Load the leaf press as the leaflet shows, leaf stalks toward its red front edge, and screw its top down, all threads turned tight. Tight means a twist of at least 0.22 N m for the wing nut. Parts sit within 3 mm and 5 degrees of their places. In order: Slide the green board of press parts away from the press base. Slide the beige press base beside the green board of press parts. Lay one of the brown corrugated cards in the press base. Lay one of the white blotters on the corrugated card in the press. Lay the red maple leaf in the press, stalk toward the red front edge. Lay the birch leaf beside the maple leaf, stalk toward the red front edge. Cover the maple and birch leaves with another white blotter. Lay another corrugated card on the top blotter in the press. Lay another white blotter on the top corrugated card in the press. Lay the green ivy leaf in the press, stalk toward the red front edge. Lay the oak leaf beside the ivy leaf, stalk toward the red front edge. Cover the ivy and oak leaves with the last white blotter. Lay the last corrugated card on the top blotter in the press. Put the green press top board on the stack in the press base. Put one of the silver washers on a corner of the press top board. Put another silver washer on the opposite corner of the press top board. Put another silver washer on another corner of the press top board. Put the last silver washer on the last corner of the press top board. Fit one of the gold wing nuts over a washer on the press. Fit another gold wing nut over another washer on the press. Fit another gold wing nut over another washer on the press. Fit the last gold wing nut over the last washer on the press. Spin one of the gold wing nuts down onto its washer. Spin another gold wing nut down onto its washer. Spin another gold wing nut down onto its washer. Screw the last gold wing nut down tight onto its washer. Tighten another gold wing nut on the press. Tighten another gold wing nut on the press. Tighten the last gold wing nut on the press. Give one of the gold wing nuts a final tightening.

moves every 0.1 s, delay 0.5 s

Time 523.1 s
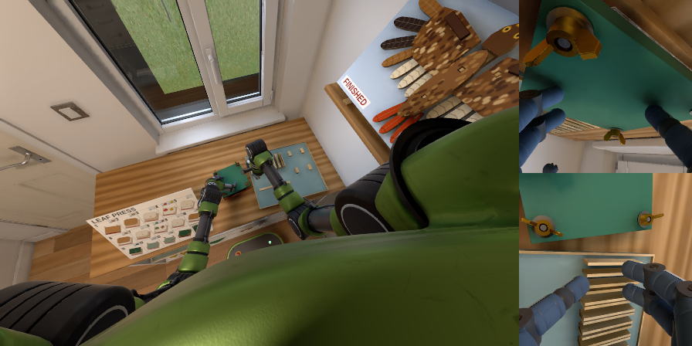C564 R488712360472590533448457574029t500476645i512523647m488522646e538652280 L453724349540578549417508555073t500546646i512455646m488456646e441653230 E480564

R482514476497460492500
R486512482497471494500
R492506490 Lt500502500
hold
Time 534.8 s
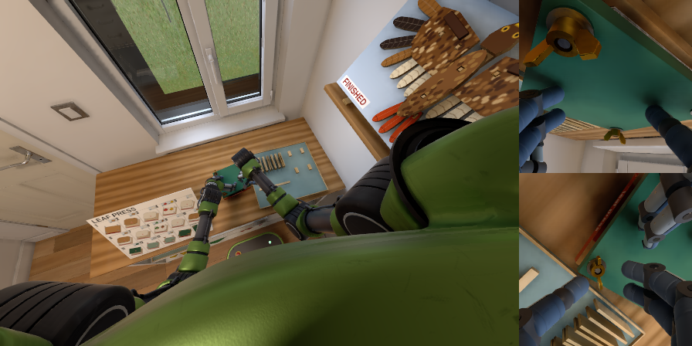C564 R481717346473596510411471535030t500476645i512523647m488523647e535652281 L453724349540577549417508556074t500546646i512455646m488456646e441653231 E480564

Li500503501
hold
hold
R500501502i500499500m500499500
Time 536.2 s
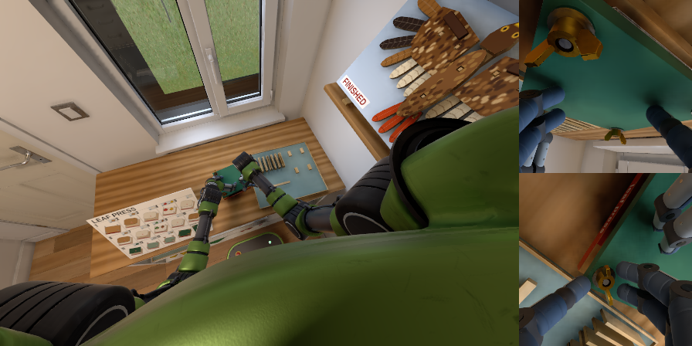C564 R481724347473596511412471537021t500477645i512515647m488514647e534652282 L453724349540577549417508556074t500546645i512455646m488456646e440653231 E480564

Ri500494500m500499499
Rt500501500i500499500m500497499
Rt500509497i500495497m500492496 Lt500503501
R500502501500501500500t500519493i500487493m500484493
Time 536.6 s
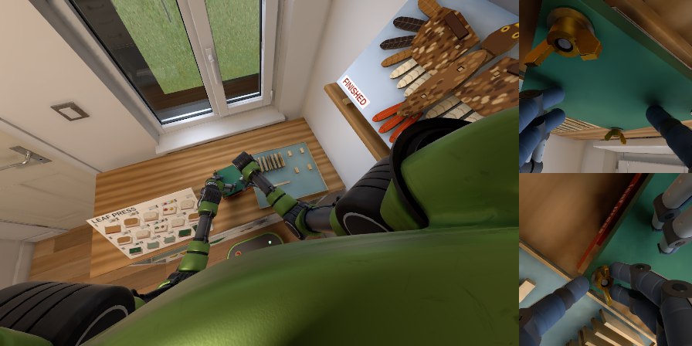C564 R481724347473596512412471537016t500476645i512510647m488509648e534652282 L453724349540577549417508556074t500546645i512455646m488456646e440653231 E480564

R499502501500508500500t500529487i500479489m500477488
R499502501500516500500t500530486i500478488m500475487
R498501501500522501500m500475486
R498501500500524501500 Lt500503500
R498501501500525501500i500481489
R499501502500526501500i500482490
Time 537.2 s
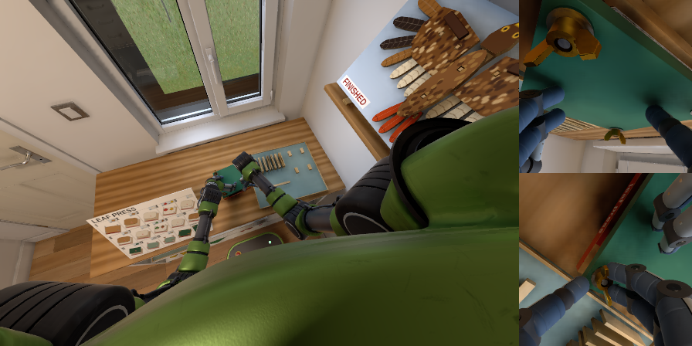C564 R481724347474596512413471539014t500477645i512508646m488508647e534652282 L453724349540577549417508556074t500546646i512455647m488456646e440653231 E480564

R499501502500526501500t500526488i500484491
R501502501500524501500i500485491m500474486
R501502501500517501500t500516493
Rm500472484
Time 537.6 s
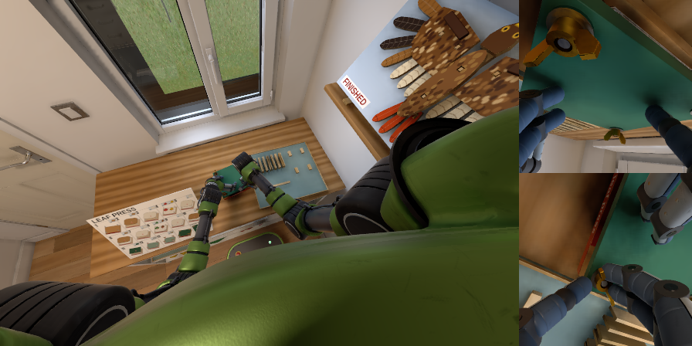C564 R480724346479596519428472563009t500480643i512503644m488509647e534652282 L453724349540577549417508556074t500546646i512455647m488456646e441653231 E480564

R501502501500504501500i500486492
Lt500504500
hold
hold
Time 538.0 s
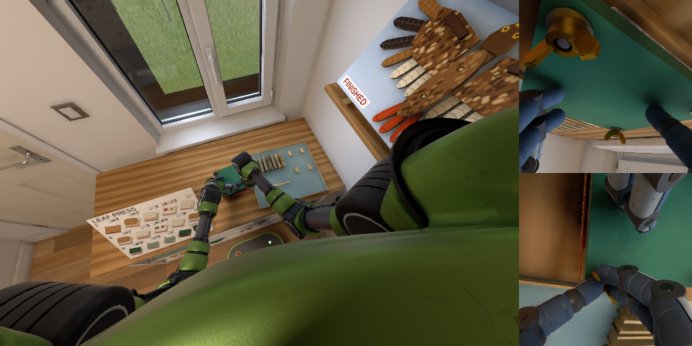C564 R480723347484596524444471578000t500489640i512500643m488509648e534651283 L453724349540577549417508556074t500546645i512455647m488456646e441653231 E480564

Rt500508497i500493496m500485493
Rt500500499i500500499m500499500
Rt500498500i500502500m500501500
Rt500497501i500503500m500503500
Rt500495501i500503500m500503499
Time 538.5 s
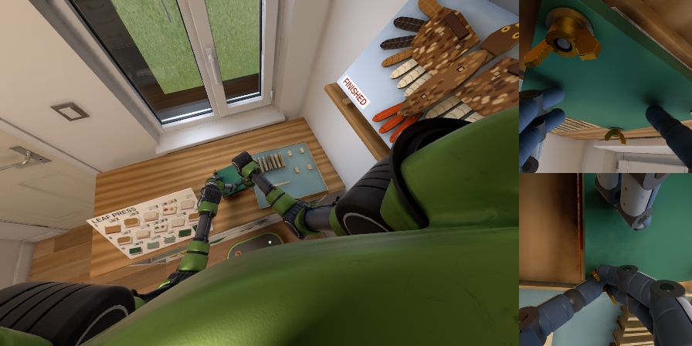C564 R480723347484596524446471579000t500489640i512500644m488510648e534652282 L453724349541577549417508556074t500546645i512455647m488456646e441653231 E480564

Rt500488503i500514501m500510498 Lt500503501
Rt500482505i500518502m500514498
Rt500483505m500512498
Rt500492503i500510501m500505499
Rt500501502i500505501
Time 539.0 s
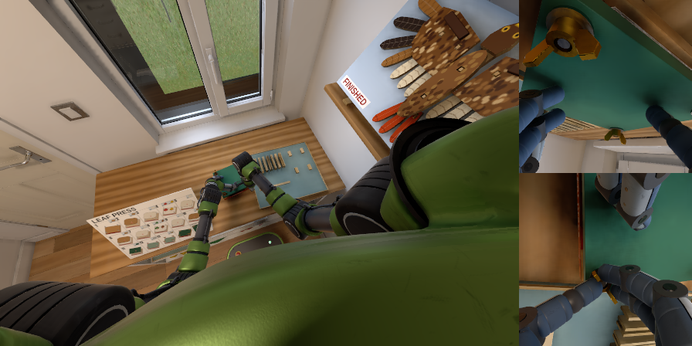C564 R480724346484596524447471580004t500487639i512504644m488513649e534652282 L453724349541577549417508556074t500546645i512455647m488456646e441653231 E480564

Rt500506501m500498501
Rm500498500
hold
hold
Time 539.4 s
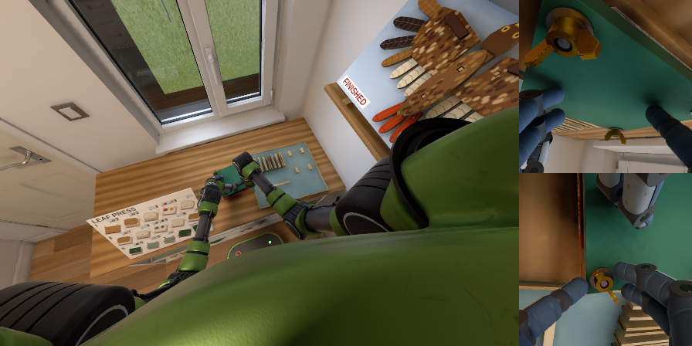C564 R480724346484596524447471580036t500470645i512520646m488525646e534652282 L453724349540577549417508556074t500546646i512455647m488456646e441653231 E480564

Rt500501500
hold
R500499502
R500496502 Li500503501
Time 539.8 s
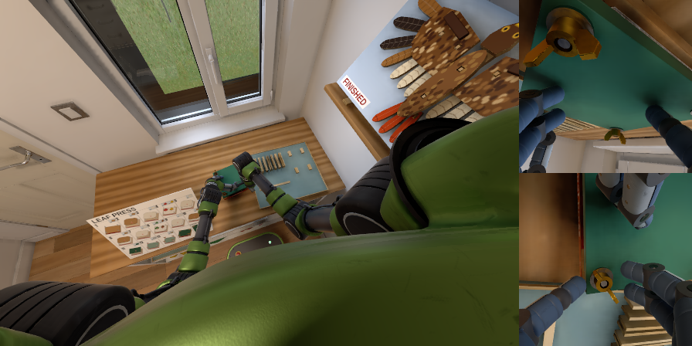C564 R480724346484596524447471580030t500476646i512522647m488523646e534652282 L453724349540577549417508556074t500546646i512455647m488456646e441653231 E480564

R500488501501500500500 Lt500504500
R500476501503499501500
R502467498508494503500
R504461496514485508500
R506468494514475509500
R507480497510467505500
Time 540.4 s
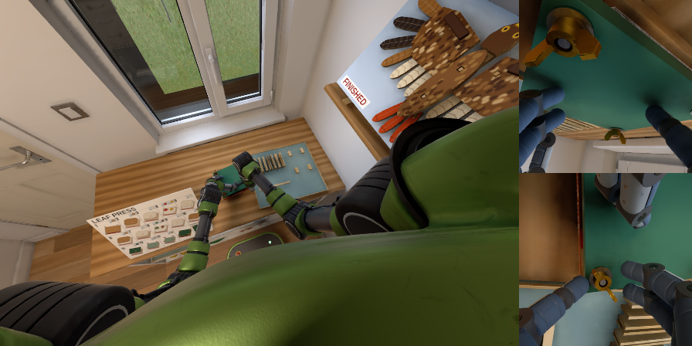C564 R480722347484596525447470580030t500476646i512522647m488523646e534652282 L453724349540577549417508556074t500546646i512455647m488456646e441653231 E480564

R503500502501465497500
R497522508490467489500
R494529510487475486500 Lt500503501
R495522508490486489500 L499516498
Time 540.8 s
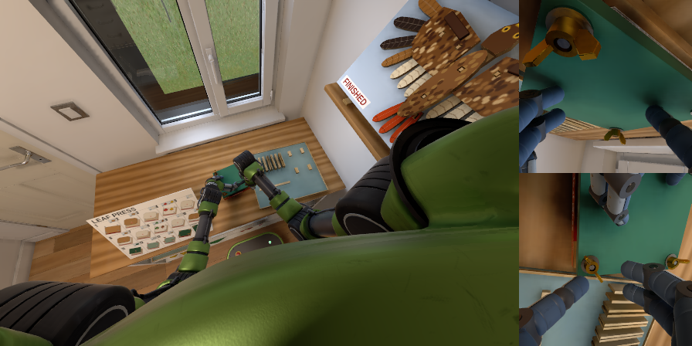C564 R481710345473591533440458567030t500476646i512522647m488523646e541653274 L453724349540577549417508556074t500546645i512455646m488456646e441653231 E480564

Lt500503501i500502502
hold
R501501500499500500500
hold
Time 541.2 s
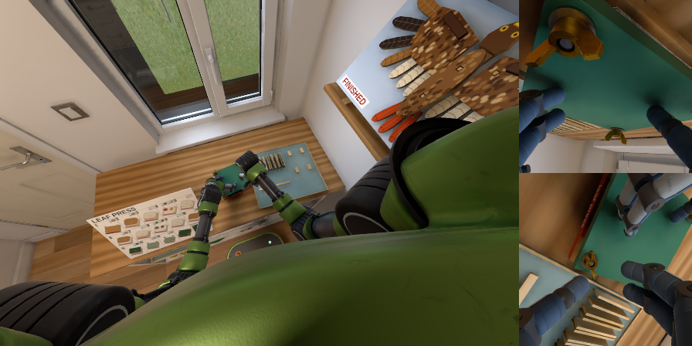C564 R481715347471595515414467540030t500476646i512522647m488523646e537652278 L453724349540577549417508556074t500546645i512455646m488456646e440653231 E480564

L500516498
R499501502
R499504501500503500500
R499507501500506500500
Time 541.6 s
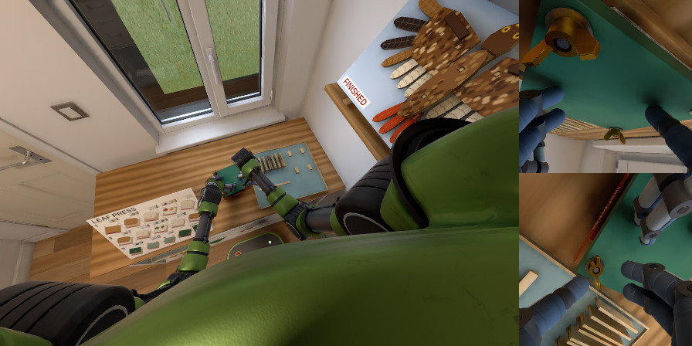C564 R481716347473596512413471539030t500476646i512522647m488523646e535652281 L453724349540577549417508556074t500546646i512455647m488456646e440653231 E480564

R499511501500507500500
R500514501500506500500
R500517501
R500517501
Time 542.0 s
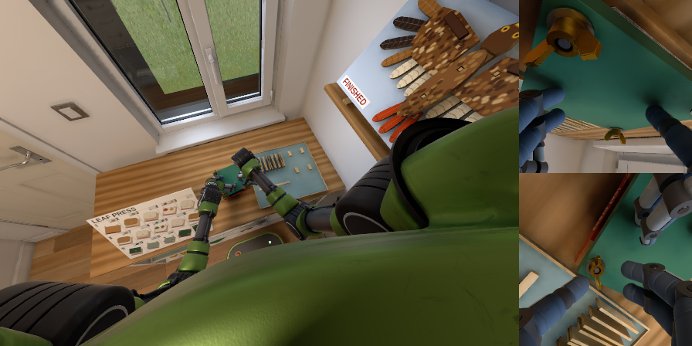C564 R481717347473596512413471540030t500476646i512522647m488523646e535652281 L453724349540577549417508556074t500546646i512455647m488456646e441653231 E480564

R500513501 Lt500504500
hold
hold
hold
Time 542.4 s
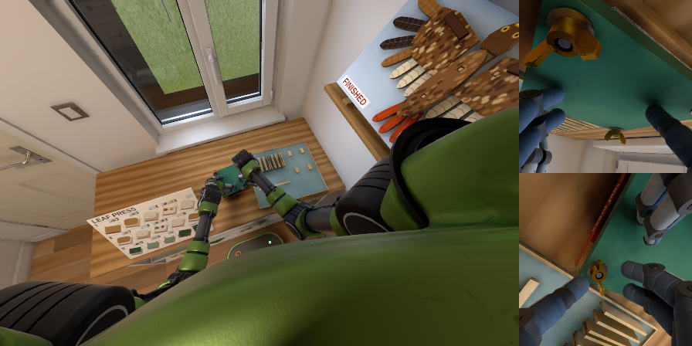C564 R480720347474596514416471545030t500476646i512522647m488523646e535652282 L453724349540577549417508556074t500546646i512455647m488456646e440653231 E480564

R500502502t500504500i500496500m500496500
R500502502499501500500t500505500i500495500
Rt500501500m500496500
Ri500495500m500496500 Lt500503500i500502501
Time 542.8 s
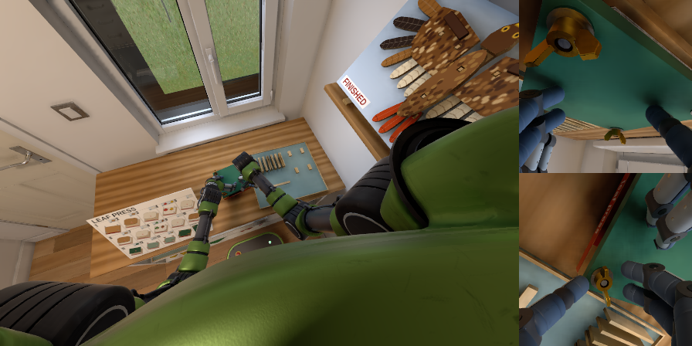C564 R481723346474596514416471545030t500476646i512522647m488523646e534652282 L453724349540577549417508556074t500546646i512455647m488456646e441653231 E480564

Ri500495500m500496500
Ri500495500m500496500
Ri500495500m500496500
Ri500495500m500496500
Ri500495500m500496500
